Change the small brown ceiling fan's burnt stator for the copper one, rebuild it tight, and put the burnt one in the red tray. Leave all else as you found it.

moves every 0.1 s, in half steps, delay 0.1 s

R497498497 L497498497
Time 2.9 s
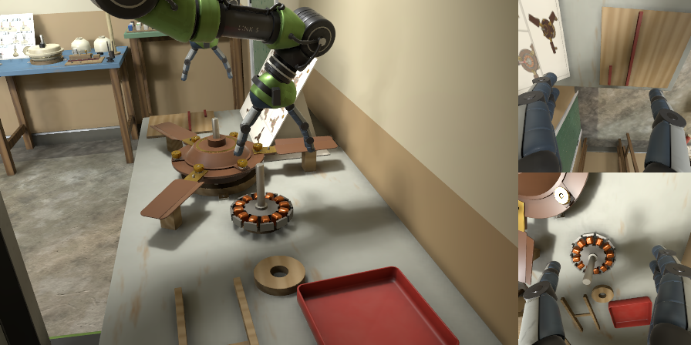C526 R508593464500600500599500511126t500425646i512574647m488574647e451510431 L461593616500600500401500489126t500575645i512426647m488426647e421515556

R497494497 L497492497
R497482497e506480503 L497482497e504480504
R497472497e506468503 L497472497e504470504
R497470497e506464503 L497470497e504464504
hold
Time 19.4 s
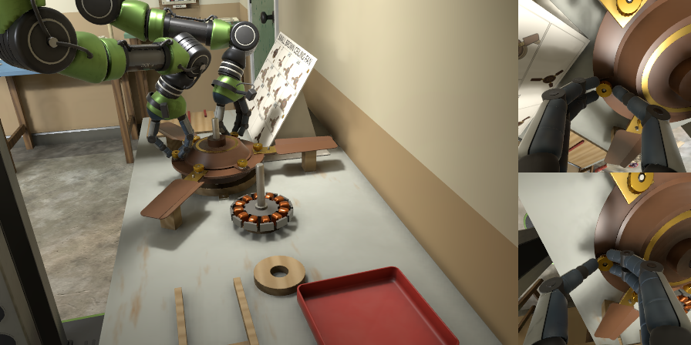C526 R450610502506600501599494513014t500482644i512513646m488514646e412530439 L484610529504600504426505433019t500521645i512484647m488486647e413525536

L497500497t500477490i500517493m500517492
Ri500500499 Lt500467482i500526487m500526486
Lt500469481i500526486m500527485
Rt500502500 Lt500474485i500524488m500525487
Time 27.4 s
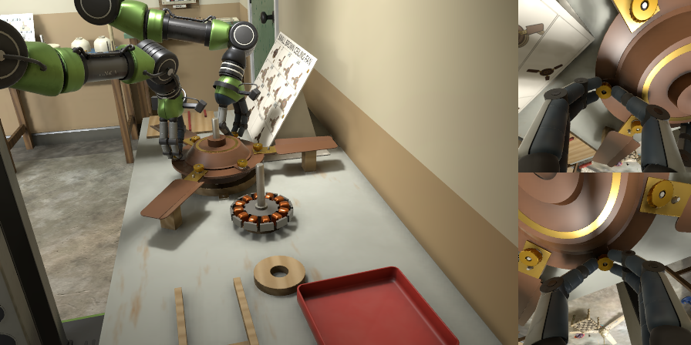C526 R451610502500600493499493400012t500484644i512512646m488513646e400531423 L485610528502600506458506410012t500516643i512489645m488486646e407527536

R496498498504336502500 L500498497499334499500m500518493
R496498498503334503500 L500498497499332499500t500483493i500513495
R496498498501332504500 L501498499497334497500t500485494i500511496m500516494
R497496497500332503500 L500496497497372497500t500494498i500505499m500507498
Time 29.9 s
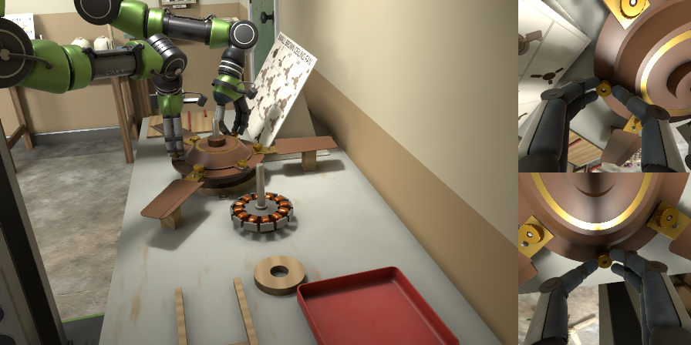C526 R451608502499600493494493400016t500483643i512515646m488516646e399531422 L484609529504600504428506431017t500519645i512484646m488485647e412525536

R500508503503584497500t500496502 L499504499500518500500t500494498i500505499m500504498
R497508503503550497500m500501500 L499502499500494500500t500494498i500505498m500505498
Rt500504499i500497499m500495498 L500500497500446500500t500494498i500506498m500506498
R499504501501500499500t500513495i500491496m500488495 L501500499500400500500t500494498
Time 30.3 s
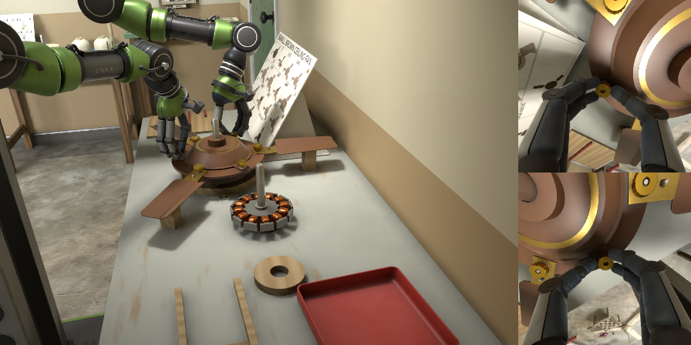C526 R451609502498600495458494409018t500480645i512514646m488516647e398531420 L484609528504600504427506432014t500516644i512486646m488485646e413525536

R499502501500462500500t500521491i500484493m500481492 L503500497500374500500t500493498i500506498m500507498
R497500503500424500500t500519491i500484493m500481492 L500500497500368500500t500492497m500508497
R496500501500390500500i500484493 L501500499499364499500t500491497i500506498m500509497
R494500500500364500500t500515494i500487495m500484494 L501500499499354499500t500490497i500507498
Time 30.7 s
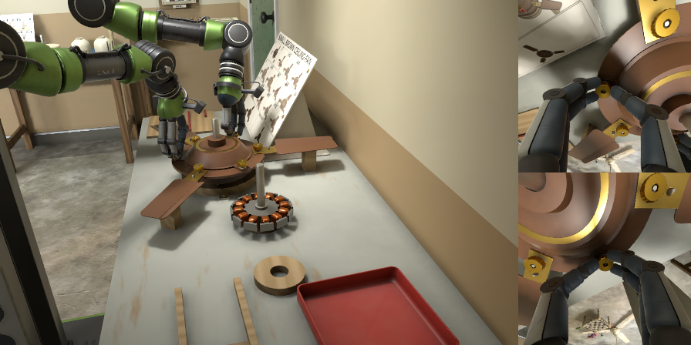C526 R451610502499600493486493401011t500484643i512511645m488514646e399531422 L485610528500600507485507401013t500516644i512486645m488485646e405528536

R494500500501348501500t500511496i500490497m500488496 L501500499499342499500t500490496i500508497m500510496
R494498500503338503500t500514495i500489496m500486495 L501500501499334499500
R493498498503334503500t500517493i500488495m500485494 L501498499499360496500t500494498i500504499m500505499
R493500498503334503500t500519492i500486494m500483493 L501498499499408496500t500500501i500499500m500500501
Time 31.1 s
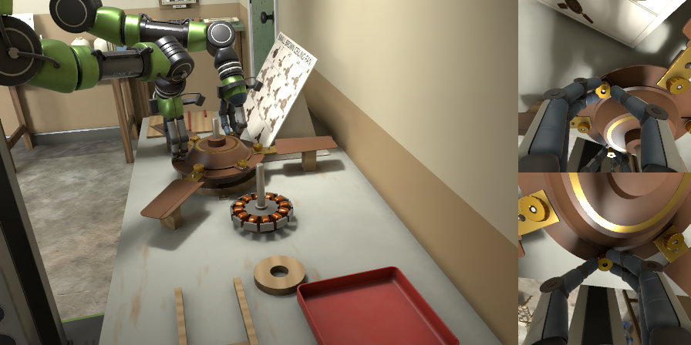C526 R451610502504600495563493422012t500483644i512511646m488513646e404531428 L485610529494600505562507422012t500516644i512487645m488486646e394530535

R494500497500334503500 L500496497499482496500t500502500i500498500m500498500
R496500496500334503500 L497492497500556497500t500503500i500498500m500498500
R497498494500362503500t500509496i500493497m500491497 L496490496499612499500
R497498494498412504500t500499500i500500501m500499500 L496486496499644499500i500499500
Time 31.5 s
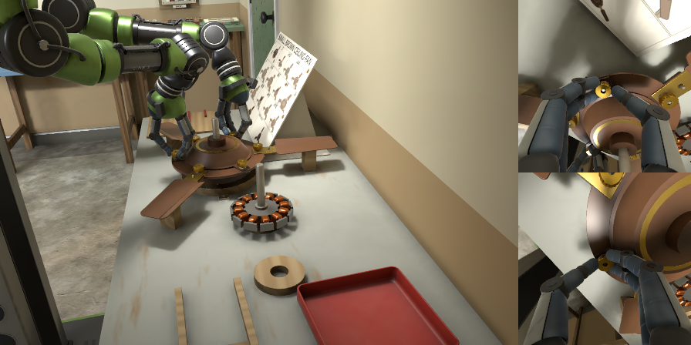C526 R450610502506600500600494497012t500484644i512511646m488513646e411531437 L485609529496600505556506417018t500519644i512484646m488483646e394530535

R497490494t500498500i500501500m500501500 L497488497499656499500
R496476496t500498500i500502500m500503500 L496492496497660500500i500498500m500498500
R503454494500508500500t500500499i500500499m500501500 L494498497499662501500i500497500
R517432489500532500500t500499500i500500499m500501500 L494504497500662503500t500501500m500498500
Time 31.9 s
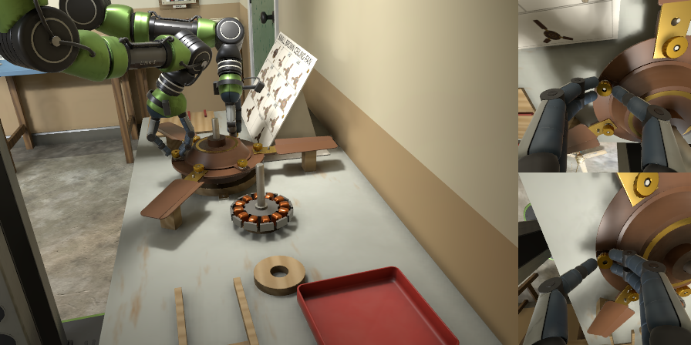C526 R450607502505600501599495515017t500481644i512514646m488516647e412530438 L485608529502600506476507403020t500519644i512482646m488482646e404528536

R537426484500562497500t500496501i500507500m500506500 L493506498500638503500t500498501i500503501m500504500
R559434478499594499500 L496506498498594504500i500503501
R573450473500618500500i500507501m500505500 L497504500498552504500t500497501i500504500
R580462469500632500500t500498501 L499502499500524503500t500496500i500505500m500499500
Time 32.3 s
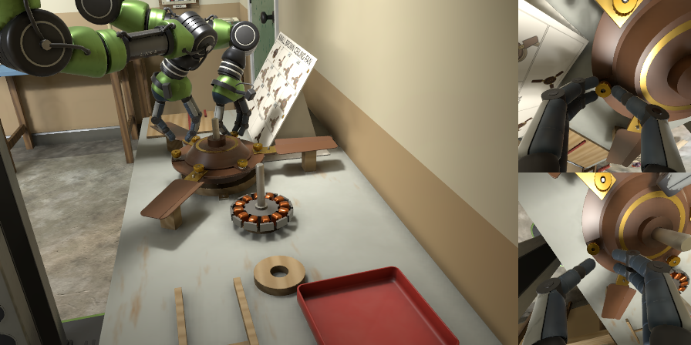C526 R458597499505600498596494474026t500478645i512521646m488521647e411531435 L484609528504600504425506434016t500518645i512484647m488484646e413525536

R582470468500638500500i500502500 L499502499500484500500t500501500i500505500
R582476468500640500500m500501500 L500500497501430499500t500496499i500503499m500504499
R582486468501640499500 L501500499501382499500t500488495i500508496m500511496
R583496466501640499500 L500498497500352500500t500482492i500511495m500515495
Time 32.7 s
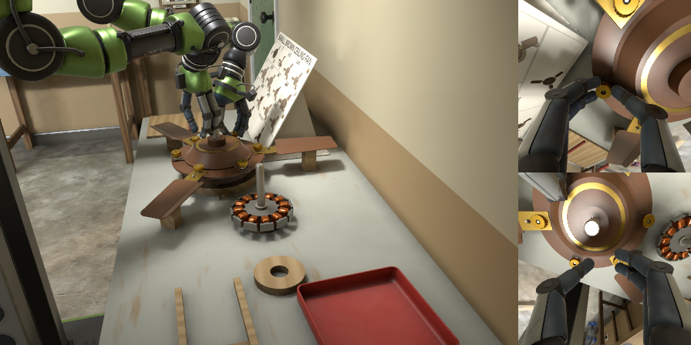C526 R471593494502600495554494416029t500476645i512522646m488522647e409531431 L485610528503600506443506418013t500516645i512488646m488484646e410526536

R585506468500640497500 L500498500499338501500t500481491i500511495m500516494
R585512468500640497500 L500498500497334500500t500480491i500513495m500518493
R579526471500632497500 L500498500499332499500t500480490i500514494m500518492
R570540473500620497500 L500498500499332499500i500513494
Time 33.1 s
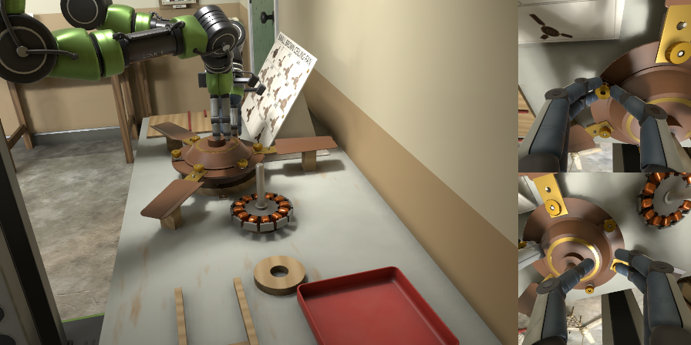C526 R484594489498600494483494402029t500476645i512522646m488522647e408531430 L485610528497600506524507403011t500515644i512489646m488485646e399529536

R555552479500592497500 L500496500499360496500t500490496i500507498m500509497
R534556487500558497500 L499496499499408496500t500500501i500500501m500500501
R516548494 Lt500502500i500499500m500499500
Lt500503500i500498500m500498500
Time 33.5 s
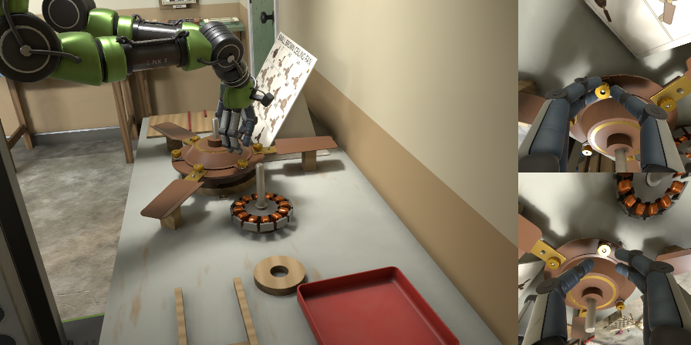C526 R491602487496600496446494416029t500476645i512522646m488523647e410531431 L485609529495600503575506434014t500517645i512487647m488483647e391531535

Lt500503499i500497499m500497499
hold
Lt500501500
hold
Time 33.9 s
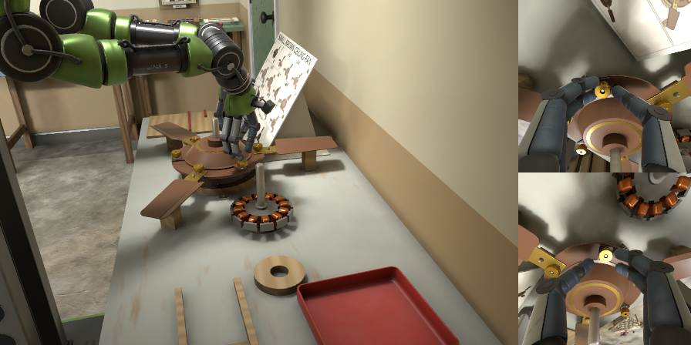C526 R491604486496600496444494417029t500476645i512522646m488523647e410531431 L485609528495600503577506436020t500519644i512483646m488480646e391531535

R499500499 Lt500499500
R499502499500498497500t500502500i500499500m500498500 L499496499500526500500
R499508499500494497500t500506499i500496499m500495499 L496492498500572500500
R497518497t500501500i500499500m500499500 L496488498500618500500i500501499
R497530497500494500500 L496486498500646500500
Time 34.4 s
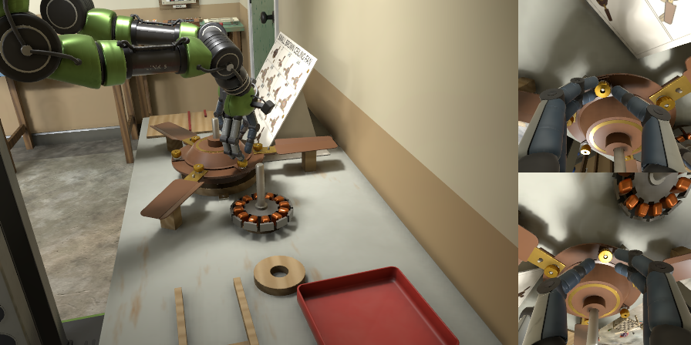C526 R491605486497600495446495416024t500480645i512521646m488520646e410531431 L485609528496600505563506423020t500519644i512483646m488480646e393530535

R499532499t500504500i500496500m500496500 L497488497497658500500
R499524499t500504500i500496500 L497492497497662500500
R499514499501500499500t500504500i500496500m500495500 L496498498497662503500
R497504500501502499500t500504500i500496500m500495500 L494504500499662501500t500501500i500497501
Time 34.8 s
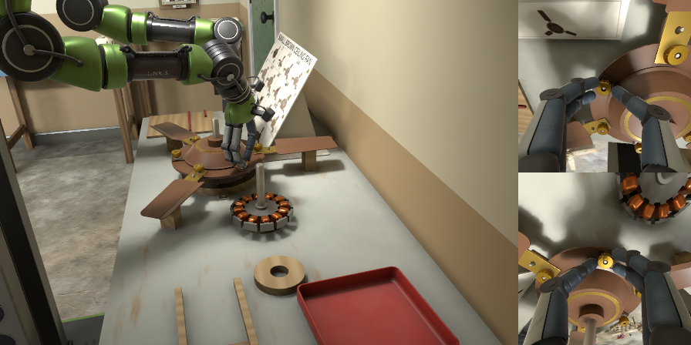C526 R491610486497600495447495415018t500482645i512518646m488517646e411531432 L485608528501600507486507401019t500519644i512484645m488480646e404528536

R497500500501504499500t500499500i500496500m500501500 L493508498498638504500t500498501i500502501m500504500
R497500500500506500500i500496500m500501500 L493508498498594504500t500503501i500502501
R497500500500484500500t500507498i500496499m500494498 L496506498500550503500i500503501
R497500500499442501500t500520491i500487494m500483494 L497502500500522503500i500504500m500504500
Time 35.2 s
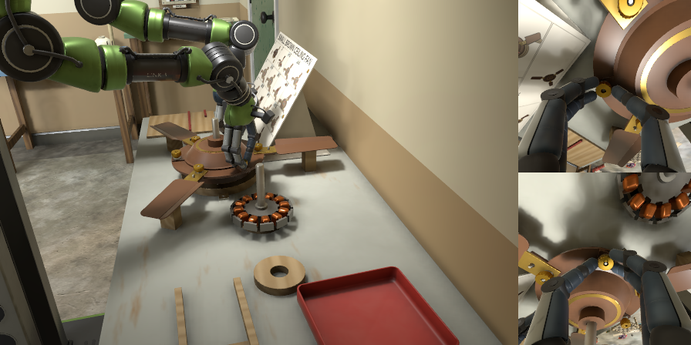C526 R491610486498600496446495416017t500482645i512515647m488517647e411531431 L484609528504600504427506432019t500520645i512485646m488483646e413525536

R494500500500400500500t500522490i500485493m500482493 L497500500500498500500t500499500i500501500m500499500
R494498500500366500500t500523488i500484492m500482492 L499500499500450500500t500489497i500507497m500507498
R493498498501348499500t500526487i500482492m500479491 L500500497500400500500t500477490i500516492m500516493
R493498498503336500500t500529484i500480491m500477489 L500500497500362500500t500469482i500524487m500525488
